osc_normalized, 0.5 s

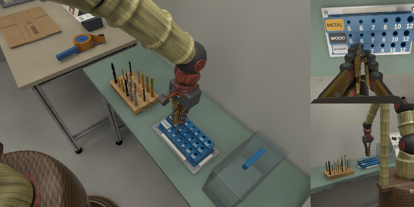R 598 61 989, -1 0 -100, 23 -97 0, 4. Camera 360 -275 1576, 25 59 -77, 92 -40 -1

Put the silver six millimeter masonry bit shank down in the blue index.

[0.001, -0.001, -0.100, 0.000, 0.000, 0.000, 1.00]
